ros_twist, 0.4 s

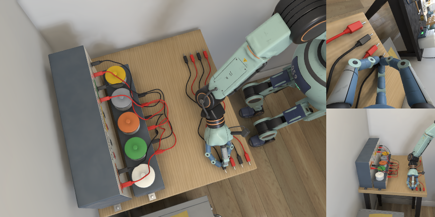R 452 274 16, -5 76 -64, 85 37 38, 4, tips 0 -12 145, 5 3 142, -10 9 146. Camera 668 385 1026, -6 -33 -94, -97 22 -2

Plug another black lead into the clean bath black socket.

twist: {linear: {x: -0.002, y: -0.003, z: 0.029}, angular: {x: 0.00, y: 0.00, z: 0.00}}
gripper: {position: 0.000}
thumb: {thumb_x: 0.000, thumb_y: 0.001, thumb_z: 0.001}
index: {index_x: 0.004, index_y: 0.003, index_z: 0.004}
middle: {middle_x: -0.003, middle_y: -0.003, middle_z: 0.002}
